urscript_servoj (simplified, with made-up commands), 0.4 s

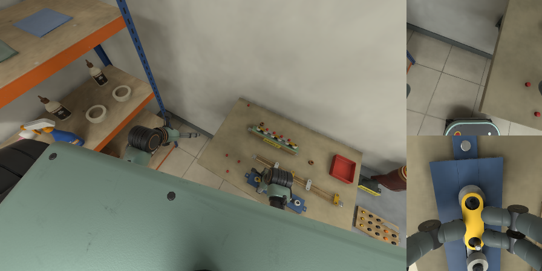R joints -20 -5 105 -7 -76 14, 336 -221 896, 16 -4 -99, 95 -26 16, 13, tips 0 -16 129, 12 14 131, -12 14 131. L joints -28 4 138 12 -72 96, 392 205 1095, 60 -17 -78, -2 -98 20, 126, tips 0 75 145, 12 -74 147, -12 -74 147. Torso joints 945. Base. Camera 111 19 1687, 44 13 -89, 29 -96 0
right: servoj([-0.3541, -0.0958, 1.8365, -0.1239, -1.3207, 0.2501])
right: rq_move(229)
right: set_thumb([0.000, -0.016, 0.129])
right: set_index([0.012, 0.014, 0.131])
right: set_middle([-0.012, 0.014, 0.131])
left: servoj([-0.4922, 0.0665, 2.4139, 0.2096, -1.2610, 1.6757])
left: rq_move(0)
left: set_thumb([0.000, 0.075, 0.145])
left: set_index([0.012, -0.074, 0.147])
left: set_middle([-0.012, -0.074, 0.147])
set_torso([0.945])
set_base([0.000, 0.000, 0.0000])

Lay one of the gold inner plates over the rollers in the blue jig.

right: servoj([-0.2760, -0.0656, 1.7798, -0.0727, -1.4492, 0.2576])
right: rq_move(255)
right: set_thumb([0.000, -0.010, 0.126])
right: set_index([0.012, 0.009, 0.129])
right: set_middle([-0.012, 0.009, 0.129])
set_base([0.000, 0.000, -0.0001])
